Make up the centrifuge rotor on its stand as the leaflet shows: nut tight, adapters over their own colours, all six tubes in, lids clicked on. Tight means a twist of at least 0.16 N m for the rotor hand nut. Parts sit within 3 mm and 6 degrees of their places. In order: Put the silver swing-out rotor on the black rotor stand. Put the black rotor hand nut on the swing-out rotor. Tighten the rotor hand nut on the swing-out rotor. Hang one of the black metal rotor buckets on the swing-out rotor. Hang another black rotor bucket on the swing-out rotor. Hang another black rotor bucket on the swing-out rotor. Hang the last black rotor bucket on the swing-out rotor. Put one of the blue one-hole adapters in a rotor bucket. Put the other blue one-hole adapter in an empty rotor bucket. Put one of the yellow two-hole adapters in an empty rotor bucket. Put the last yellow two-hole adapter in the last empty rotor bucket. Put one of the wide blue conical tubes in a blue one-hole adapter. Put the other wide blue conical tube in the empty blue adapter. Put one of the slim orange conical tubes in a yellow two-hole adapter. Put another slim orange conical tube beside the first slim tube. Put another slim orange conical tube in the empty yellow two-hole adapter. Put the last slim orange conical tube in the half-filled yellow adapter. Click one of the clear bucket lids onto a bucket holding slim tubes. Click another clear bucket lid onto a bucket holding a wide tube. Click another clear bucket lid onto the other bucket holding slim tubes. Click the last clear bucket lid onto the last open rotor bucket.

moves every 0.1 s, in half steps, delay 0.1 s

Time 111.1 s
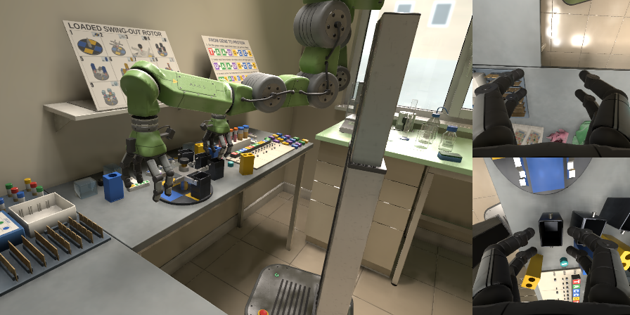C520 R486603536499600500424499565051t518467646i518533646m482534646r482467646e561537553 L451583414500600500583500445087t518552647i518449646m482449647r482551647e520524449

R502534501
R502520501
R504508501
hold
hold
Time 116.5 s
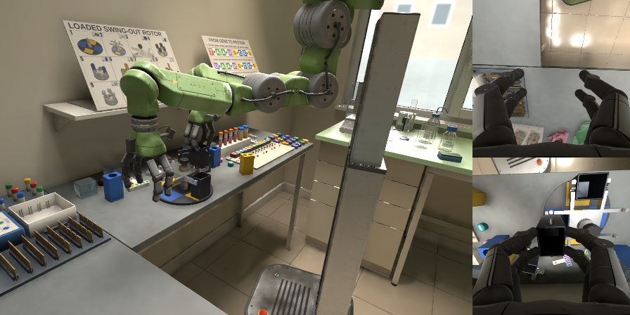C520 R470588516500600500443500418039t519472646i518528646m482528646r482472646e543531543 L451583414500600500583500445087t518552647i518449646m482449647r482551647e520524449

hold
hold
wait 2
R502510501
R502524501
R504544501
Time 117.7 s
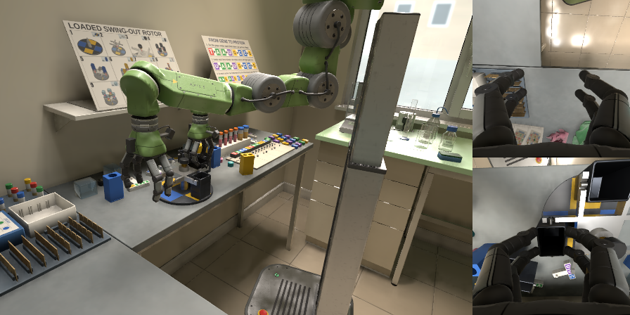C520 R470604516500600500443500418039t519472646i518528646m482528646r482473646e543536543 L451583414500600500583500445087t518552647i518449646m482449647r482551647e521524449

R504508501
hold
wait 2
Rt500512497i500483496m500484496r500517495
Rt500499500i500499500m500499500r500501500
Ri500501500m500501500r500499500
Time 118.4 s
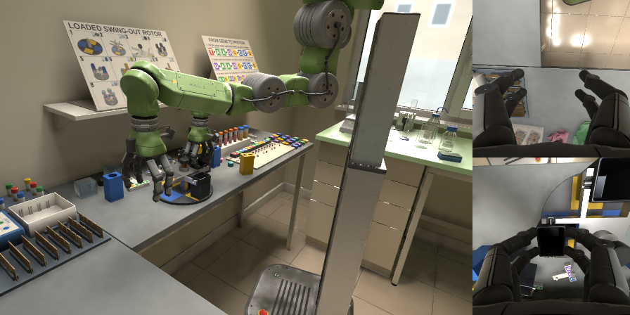C520 R471605516500600500443500418042t518471647i518529646m482529647r482471646e543536543 L451583414500600500583500445087t518552647i518449646m482449647r482551647e520524449

Rt500499500i500501500m500501500r500499500
Rt500499500i500502500m500502500r500499500
R502500501t500498500i500502500m500502500r500498500
Rt500496500i500503500m500503500r500497500
Rt500497500i500502500
hold
Ri500501500
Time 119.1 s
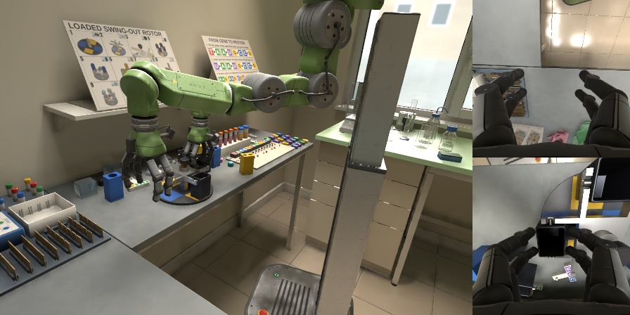C520 R470606516500600500443500418051t519467647i518533646m482533646r482467646e543536543 L451583414500600500583500445087t518552647i518449646m482449647r482551647e520524449

Rr500499500
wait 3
R504488501
R504472501
R504460512501482503500
R504452529502456505500
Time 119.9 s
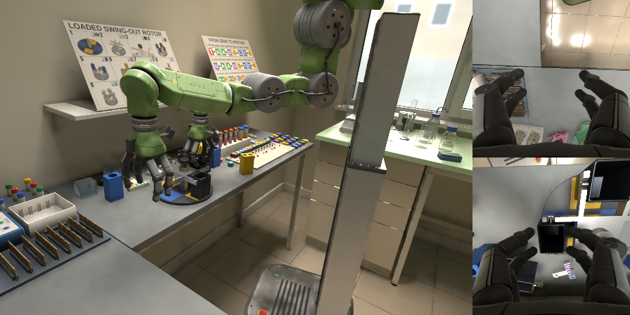C520 R471601517499600500448500415051t519467647i518533646m482534646r482467646e544536543 L451583414500600500583500445087t518552647i518449646m482449647r482551647e520524449

R505464547503436508500
R507484559503428508500
R508500563503428508500
R506506562501426509500
R506506562498426510500
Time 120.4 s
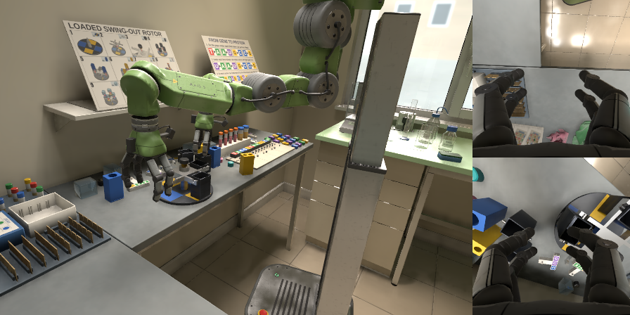C520 R471597531491600499509500400051t519467647i518533646m482534646r482467646e552541551 L451582414500600500583500445087t518552647i518449646m482449647r482551647e520524449

R506506562498426510500
R506506560499432508500
R505506558497440507500
R504504549498452506500
R503502537499468504500
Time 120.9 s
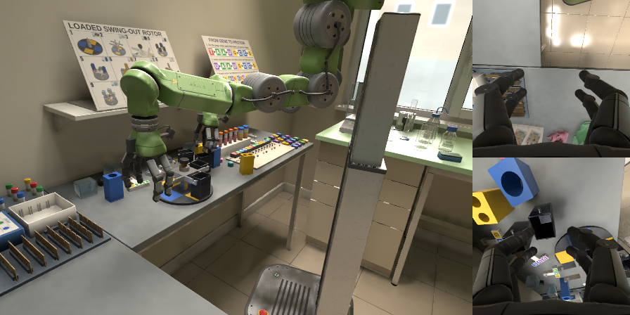C520 R472598546487599490563500422051t519467647i518533646m482534646r482467646e557546558 L451583414500600500583500445087t518552647i518449646m482449647r482551647e520524449

R504500523499482502500
R503500510
hold
hold
hold
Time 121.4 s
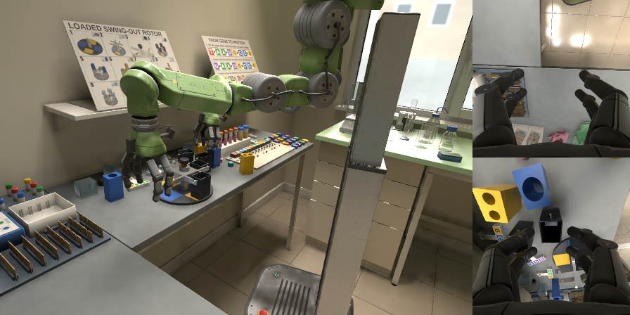C520 R472599549487599488569500427051t519467647i518533646m482534646r482467646e557546559 L451583414500600500583500445087t518552647i518449646m482449647r482551647e520524449

hold
R502510501
R500524500
R497538497
R495544496
R497536497
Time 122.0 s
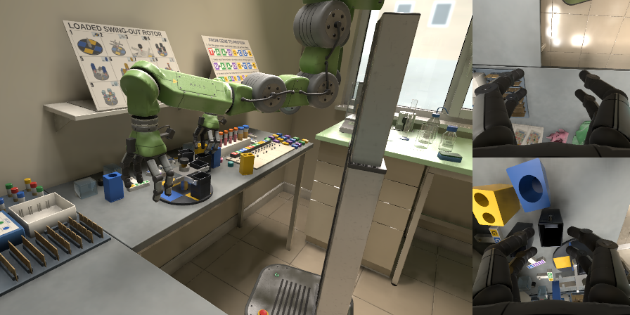C520 R471605549488599488569500427051t519467647i518533646m482534646r482467646e556548559 L451583414500600500583500445087t518552647i518449646m482449647r482551647e520524449

R498522499
R502510501
hold
hold
hold
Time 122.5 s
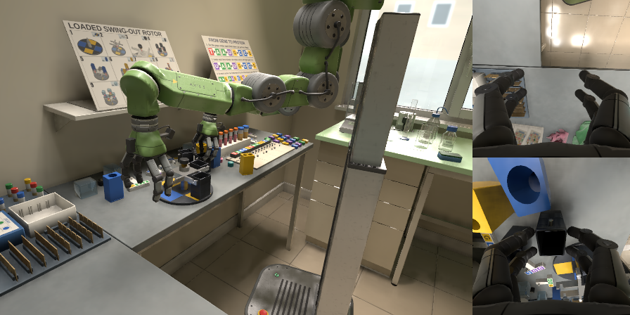C520 R471609548487599488569500427051t519467647i518533646m482534646r482467646e556549559 L451583414500600500583500445087t518552647i518449646m482449647r482551647e520524449

hold
Rt500505500i500495500m500495500r500504500
hold
Rt500505500m500495500r500504500
Rt500502500i500499500m500495500r500504500
Rt500501500m500499500r500501500
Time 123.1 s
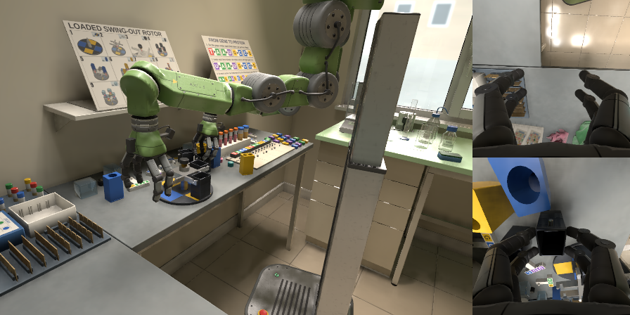C520 R471609548487599488569500427042t519471647i518530646m482529647r482471646e556549559 L451583414500600500583500445087t518552647i518449646m482449647r482551647e520524449

Rt500509498i500486497m500487497r500512498
Rt500518494i500474491m500475491r500525492
Rt500524491i500466487m500466486r500533487
Rm500467487
Ri500468488m500468488
Rr500531488
hold
R502490501
R502476501
R502452501500498500500
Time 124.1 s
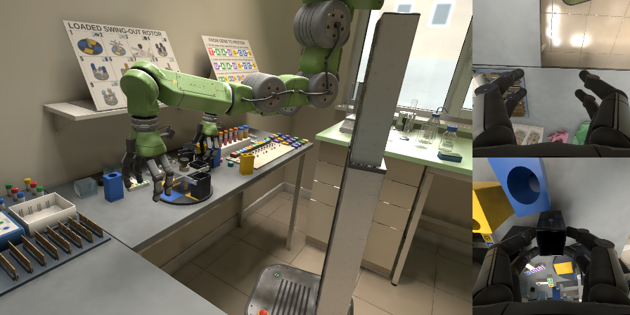C520 R471608548487599488569500427039t519472646i518528646m482528646r482472646e556548559 L451583414500600500583500445087t518552647i518449646m482449647r482551647e520524449

R501426498500494500500
R495408490500492500500
R485406477500490500500
R470416460498490499500
R456438442498488499500
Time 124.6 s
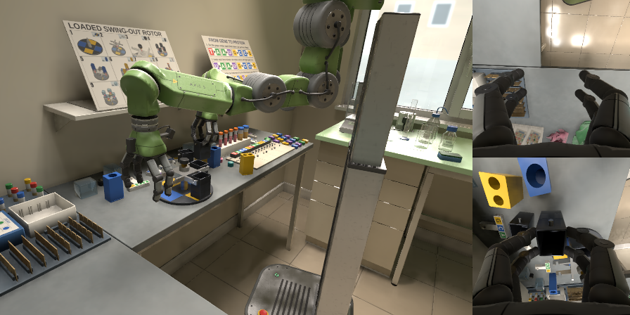C520 R468588545488598488573501432039t519473646i518528646m482528646r482472646e550540557 L451582414500600500583500445087t518552647i518449646m482449647r482551647e520524449

R446462429500488500500
R443486422500488500500
R443500420500490500500
R443506420499490502500
R447506426499492502500
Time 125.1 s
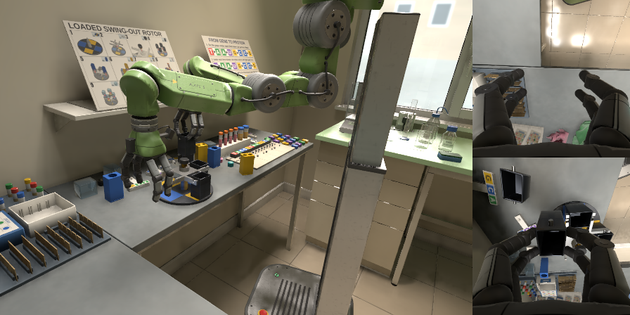C520 R453582525491599486580499440039t519473646i518528646m482528646r482472646e532529548 L451583414500600500583500445087t518552647i518449646m482449647r482551647e521524449

R455506435499494502500
R467502453499494502500
R479502470
R491500486
hold
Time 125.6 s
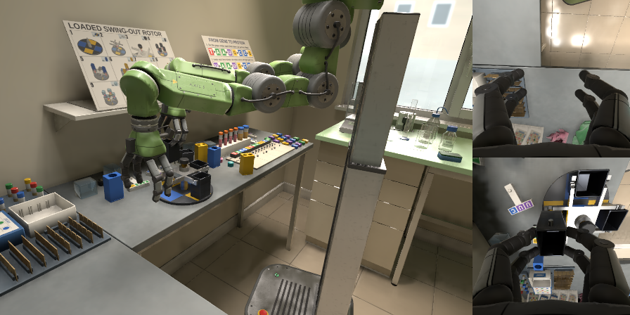C520 R443584511492599486583499444039t519473646i518528646m482528646r482472646e523521541 L451583414500600500583500445087t518552647i518449646m482449647r482551647e521524449

hold
R504498501499500502500
hold
hold
hold
